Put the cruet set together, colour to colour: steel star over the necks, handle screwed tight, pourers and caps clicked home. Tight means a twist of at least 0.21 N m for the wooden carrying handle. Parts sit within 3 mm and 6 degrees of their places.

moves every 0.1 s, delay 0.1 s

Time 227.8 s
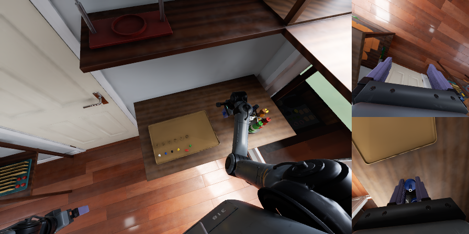C565 R586701345499600501483499599027e565648257 L384674207500600500414500449094e383576140 E469566

R551483509499507499500
R552484509500507500500
R551486509500507500500
R549489509500506499500
R545493509500505499500
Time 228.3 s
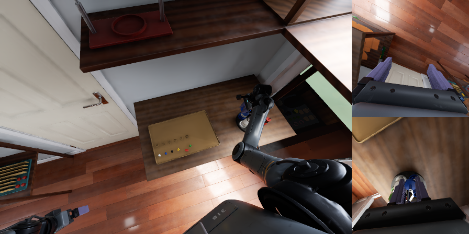C565 R614693350499600500497500600027e574645268 L384674207500600500414500449094e383576140 E469566

R534502506500505500500
R520510503500504500500
R508511501
R502509500
R500506500
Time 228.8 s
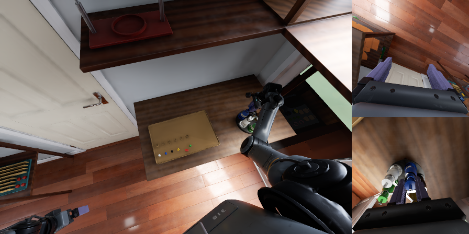C565 R627695352500600500504500600027e583641274 L384674207500600500414500448094e383576140 E469566

R500503500
hold
hold
R500500500
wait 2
R500501500
R499503500
R499504500
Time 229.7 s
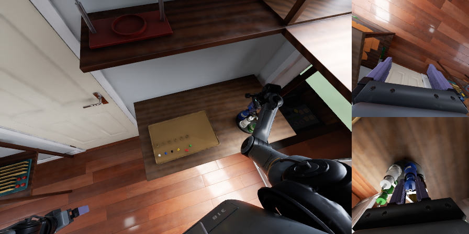C565 R627697352500600500503500600027e584641274 L384674207500600500414500449094e383576140 E469566

R499505500
R500506500
R500506500
R500505500
R500505500
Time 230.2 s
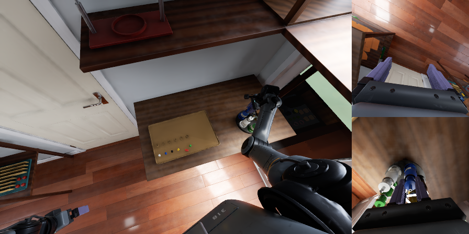C565 R627700352500600500503500600027e584641273 L384674207500600500414500449094e383576140 E469566

hold
hold
hold
R499506497
R497510495
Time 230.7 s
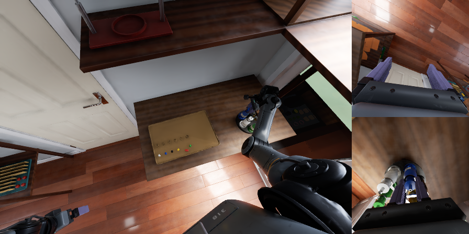C565 R627700353500600500503500600027e584641273 L384674207500600500414500449094e383576140 E469566

R496514493500500500500
R496517492
R495518492
hold
R496514494
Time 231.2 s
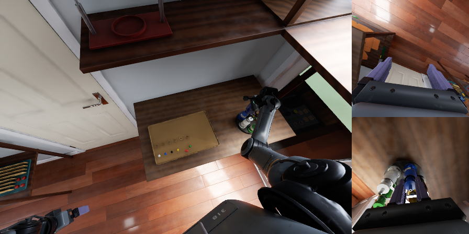C566 R629704351501600501502499600027e587645270 L389677203500600500415500447094e388580135 E469566

R497509496
R499503498
R500497500
R500494500
R500493501
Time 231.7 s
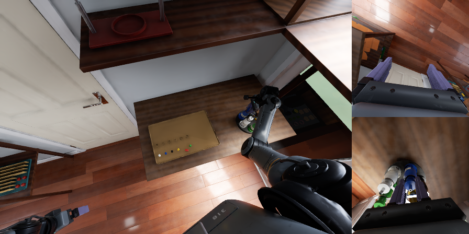C565 R627700352500600500503500600027e584641273 L384674207500600500414500448094e383576140 E469566

R500496500
hold
hold
R500502500
R500504500
R500504500
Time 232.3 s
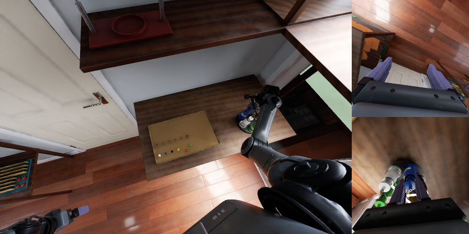C565 R627699352500600500503500600027e584641273 L384674207500600500414500449094e383576140 E469566

R500503500500500500512
hold
hold
hold
hold
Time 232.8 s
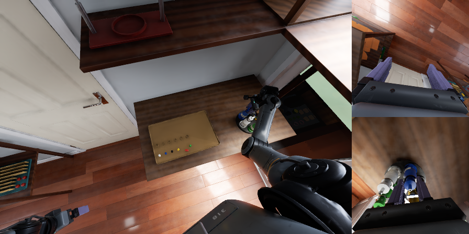C565 R627701352500600500503500600039e584641273 L384674207500600500414500449094e383576140 E469566

hold
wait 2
R500495500
R499489500500499500500
R493485499500497500500
R484485497500494500495
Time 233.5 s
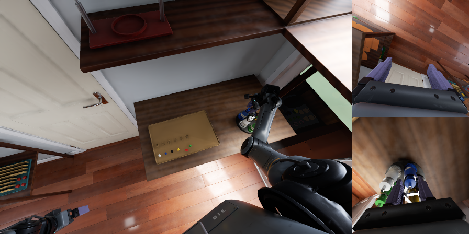C565 R626697352500600500502500600039e584641273 L384674207500600500414500449094e383576140 E469566

R470491492500492500500
R459498487500492500500
R453504481499491500500
R453506478499490500500
R455507477500489501500
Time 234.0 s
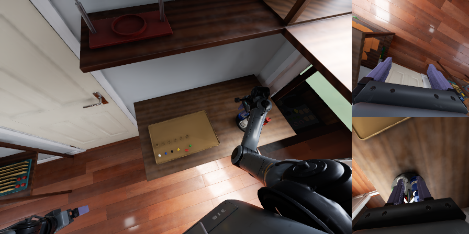C565 R606695346501600500487500599034e573646265 L384674207500600500414500448094e383576140 E469566

R455508476500489501500
R455509476500488500500
R455509475500488500500e482504471
R455509475499488500500
R455508477499487501500
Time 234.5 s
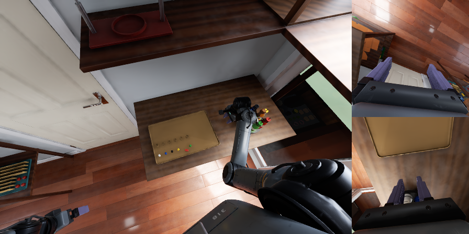C565 R581699333501600500465500594034e561650247 L384674207500600500414500448094e383576140 E469566

R455509477500487501500
R454509476500487500500
R454509476500487500500
R455509478500487501500
R455509477500487501500
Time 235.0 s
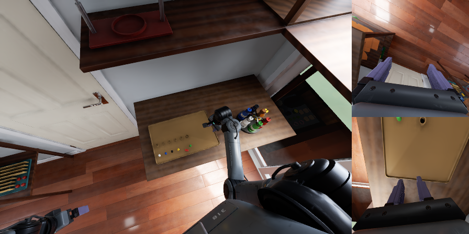C565 R556704320501600500443500582034e560650232 L384674207500600500414500449094e383576140 E469566

R455509477500487500500
R455510476500487500500
R455510476500488501500
R456510475499488501500
R456511476499489500500
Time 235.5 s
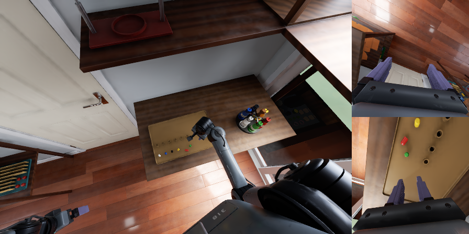C565 R531709306500600501425500566034e567649226 L384674207500600500414500449094e383576140 E469566

R456512476500490500500
R457513475500490501500
R459515476500490501500
R462516479500491501500
R472516485500493500500
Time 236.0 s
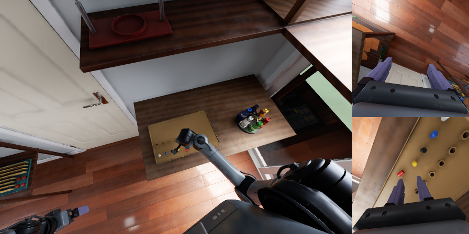C565 R508717293500600501413500550034e573650233 L384674207500600500414500448094e383576140 E469566

R482516491500494500500e496501517
R492513497e498500512
R498509500499499501500e499500505
R500506500e500500502
R500503500e501500501
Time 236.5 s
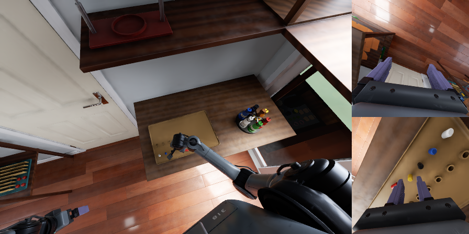C565 R501724290500600500410500543034e572650240 L384674207500600500414500449094e383576140 E469566

Re501500500
hold
R500500500
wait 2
R500504500
R500508499
R501513499
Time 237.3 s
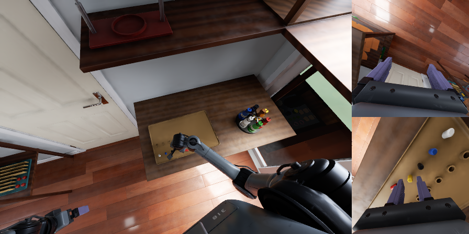C565 R501725290500600500410500543034e572650241 L384674207500600500414500449094e383576140 E469566

R500516500
R500514500
R500509500
R500504500
hold
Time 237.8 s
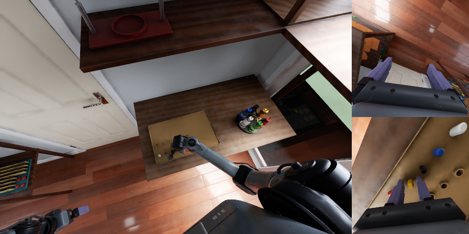C565 R501732289500600500410500543034e572650244 L384674207500600500414500449094e383576140 E469566

R500500500
R500500500500500500466
hold
hold
hold
hold
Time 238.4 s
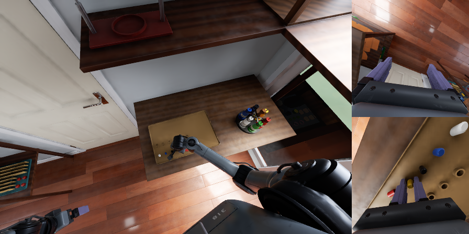C565 R501732290500600500410500543015e572650244 L384674207500600500414500449094e383576140 E469566

hold
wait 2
R500494500
R502487500500501500500
R508479504500503500500
R517473509500505500500
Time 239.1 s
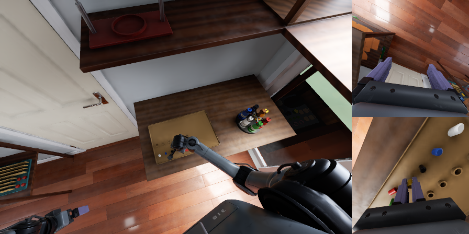C565 R501729290500600500410500544014e573650242 L384674207500600500414500449094e383576140 E469566

R529471515500507500500
R538473520500508500500
R543475523500508499500
R544477523500508499500
R545478524500509499500
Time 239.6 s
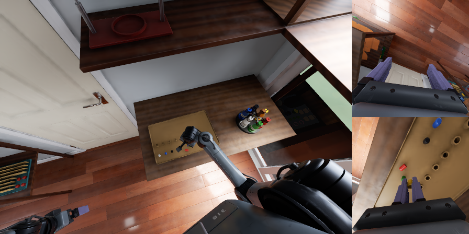C565 R518714298499600500416500555014e571649229 L384674207500600500414500449094e383576140 E469566

R546479524500510499500
R545481524501510499500
R546482524501511500500
R547483524500511500500
R546483524500511499500e480501518
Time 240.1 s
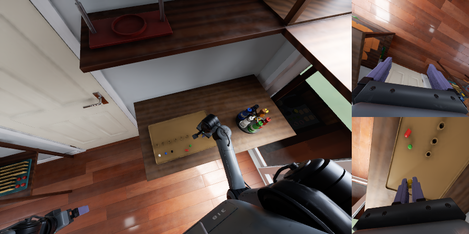C565 R543703311500600500428500570014e560649224 L384674207500600500414500449094e383576140 E469566

R546484524500512499500e486502523
R547485524500512500500e492502526
R547486523500512500500e498502529
R547486524500512499500e504501532
R548486525500512499500
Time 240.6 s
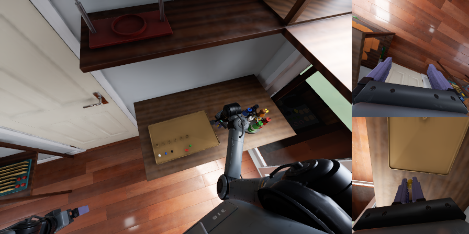C565 R569695323499600500446500584014e553649237 L384674207500600500414500449094e383576140 E469566

R548486524500512499500
R548487523501511500500
R548487522501511500500
R548487522500511499500
R549487521500511499500
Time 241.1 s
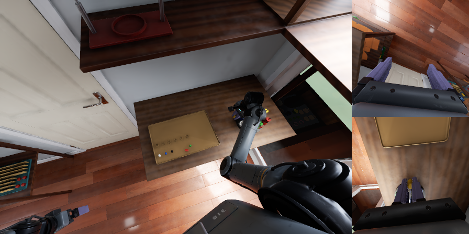C565 R596687335499600500465499594014e560649255 L384674207500600500414500449094e383576140 E469566

R550487521500511500500
R549488520500511500500
R550489518500510499500
R551490516500510499500
R552493514501509500500
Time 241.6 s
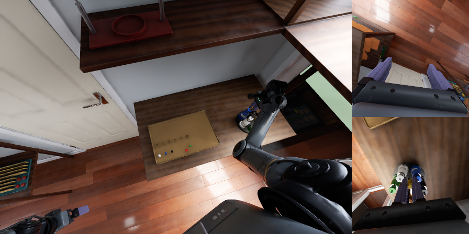C565 R623681346500600499486500599014e577643271 L384674207500600500414500449094e383576140 E469566

R552497511501508500500
R550506505500508499500
R546514500500508499500
R532520497500506499500
R517521497501505499500
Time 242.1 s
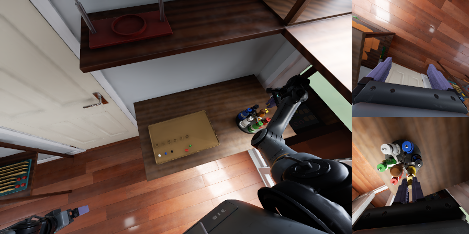C565 R651682351499600500502500600014e596633280 L384674207500600500414500449094e383576140 E469566

R506518498
R501512499500501500500
R500506500
R500503500
hold
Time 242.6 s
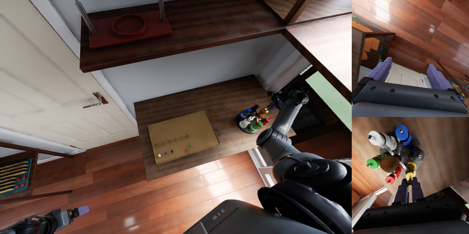C565 R655690350500600500507500600014e599632280 L384674207500600500414500449094e383576140 E469566

hold
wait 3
R499501500
R498503500
R498505500
R499505500
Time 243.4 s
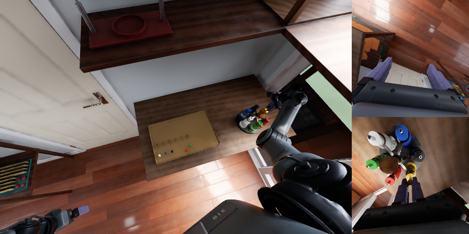C565 R655691350500600500507500600014e599632279 L384674207500600500414500449094e383576140 E469566

R500505500
R500506500
R500507500
R500506500
R500505500
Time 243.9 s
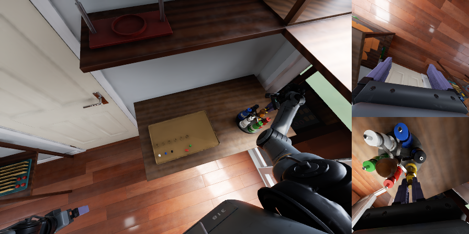C565 R655694350500600500507500600014e599632279 L384674207500600500414500449094e383576140 E469566

R500505500
R500504500
R500502500
hold
hold
R498504498
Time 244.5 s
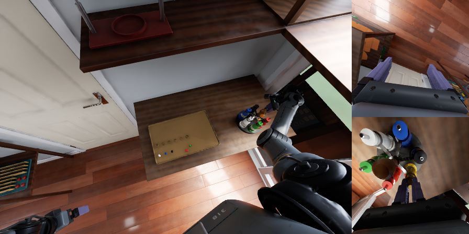C565 R655696350500600500507500600014e599632279 L384674207500600500414500449094e383576140 E469566

R497508496
R496511495
R495514494
R494515493
hold
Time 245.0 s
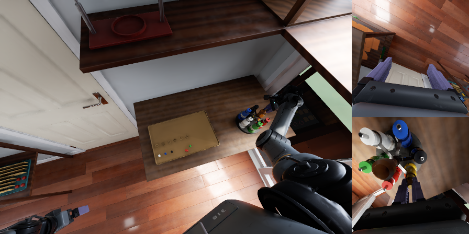C565 R655696350501600501507499600014e598633278 L384674208500600500414500449094e382576140 E469566

R495511495
R497507497
R498502499
R500497500
R500495501
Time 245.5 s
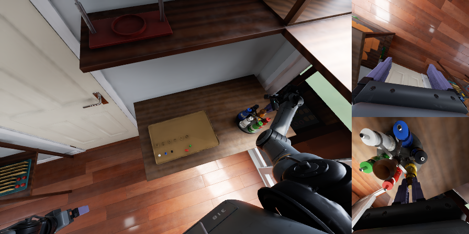C565 R655696350500600501507499600014e598633279 L384674207500600500414500448094e383576140 E469566

R500493501
hold
hold
hold
R500502500
R500504500
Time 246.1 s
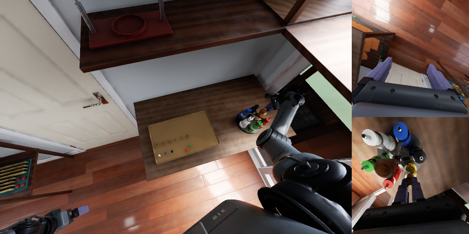C565 R655694350500600500507500600014e599632279 L384674207500600500414500449094e383576140 E469566

R500504500
R500503500500500500512
hold
hold
hold
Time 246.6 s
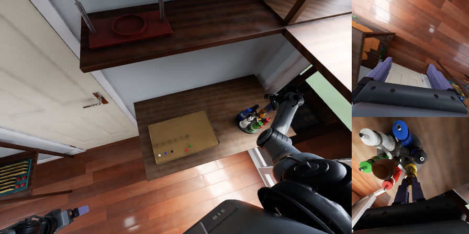C565 R655696350500600500507500600015e599632279 L384674207500600500414500449094e383576140 E469566

hold
hold
R500494500
R500489500500499500500
R500492500
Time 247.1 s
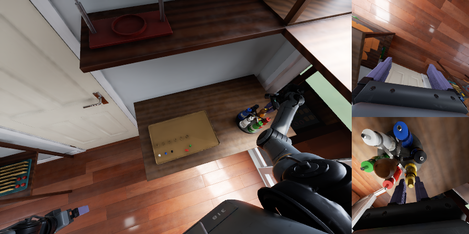C565 R655694350500600500507500600026e599632279 L384674207500600500414500449094e383576140 E469566

hold
R499500500
Re495501502
hold
Re496500504
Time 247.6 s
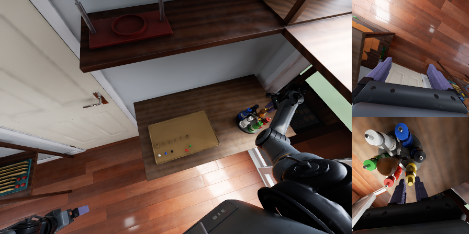C565 R655693350500600500506500600026e598632280 L384674207500600500414500448094e383576140 E469566

R500496498500499500508
R496482495500497500500
R492470488500495499500
R481469479500494500500
R468477472499493500500
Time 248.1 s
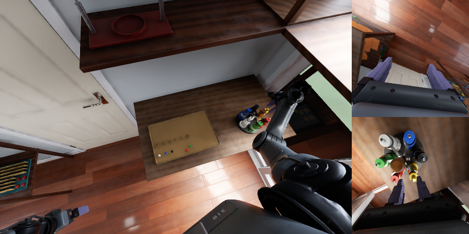C565 R652683346500600501500499600034e595635277 L384674207500600500414500449094e382576140 E469566

R458489471499492500500e480521465
R453498474500491501500
R451503476500490501500
R450506477499490500500
R449509479499490500500
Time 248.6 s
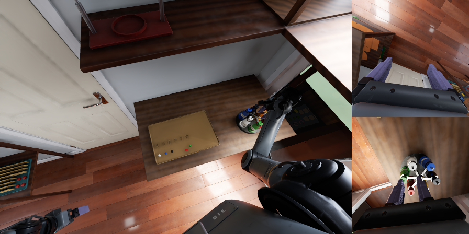C565 R628680332500600501484499599034e583646259 L384674207500600500414500449094e383576140 E469566

R449510481499489501500
R450511481500489501500
R450511482500489500500
R449511482500488500500
R450510483500488500500
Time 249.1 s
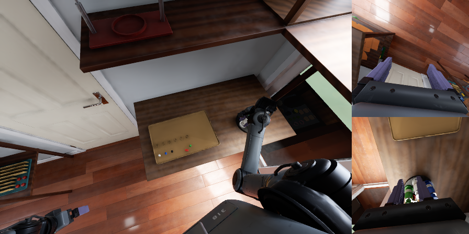C565 R600685322501600500464500593034e571650241 L384674207500600500414500448094e383576140 E469566

R450510482499488501500
R450511483500488501500
R450511483500488501500
R450511483500488500500
R450511483500488500500
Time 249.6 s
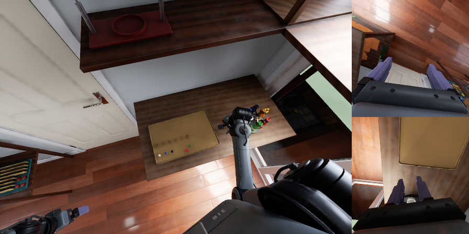C565 R572691312500600500443500582034e566649224 L384674207500600500414500449094e383576140 E469566

R450512483500488501500
R450512484500488501500
R450512484500488500500
R451513484500488500500
R451514484500489501500
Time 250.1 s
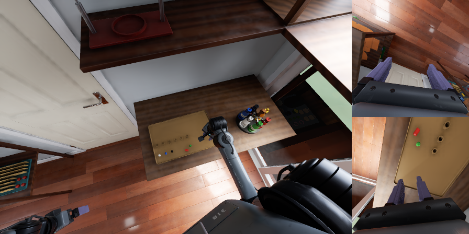C565 R544698303501600500426500567034e573647217 L384674207500600500414500449094e383576140 E469566

R450515485500489501500
R450516485500489500500
R451516486500490500500
R451517486500491501500
R451519486500491501500
